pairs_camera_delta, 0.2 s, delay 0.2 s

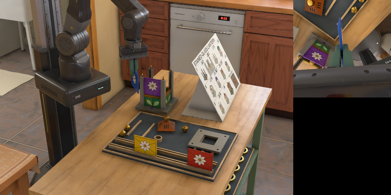R -53 -104 1774, 1 89 45, -95 15 -28, 4. Base. Camera 958, -1 -89 -46

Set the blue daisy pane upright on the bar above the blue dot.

position x=+30 y=-79 z=+81 rotation rx=+0.8 ry=+20.3 rz=+10.5 grip=-4 | base forward=+0 left=+0 turn_left=+0.0
